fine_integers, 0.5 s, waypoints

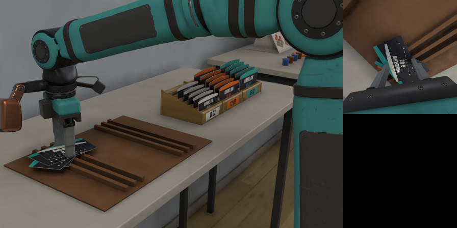R 663 -24 29, 0 0 -100, -90 44 0, 60. Camera 16 602 430, 48 -81 -34, -86 -51 2
66287,-2392,2925,16584,-26660,27,5996

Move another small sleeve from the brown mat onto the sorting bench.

66285,-2424,2828,16582,-26662,29,4746
